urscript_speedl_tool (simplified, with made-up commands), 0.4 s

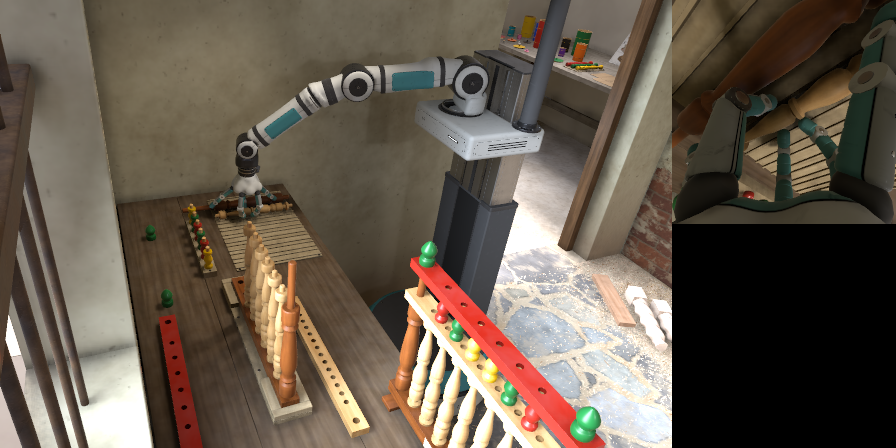R -243 982 1651, -2 100 5, 39 5 -92, 39, tips 0 -27 147, 111 -36 131, 16 22 146, -16 22 146, -113 -36 129. Base. Camera 1004, 4 52 85, 100 -7 0

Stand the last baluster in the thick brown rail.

speedl(in_tool([0.001, 0.001, -0.001, 0.00, 0.00, 0.00]), a=5)
rq_move(206)
set_thumb([0.000, 0.016, 0.000])
set_index([0.000, 0.000, 0.000])
set_middle([-0.008, -0.011, 0.000])
set_ring([0.008, -0.008, 0.000])
set_little([0.000, 0.000, 0.000])
set_base([0.000, 0.000, 0.000])
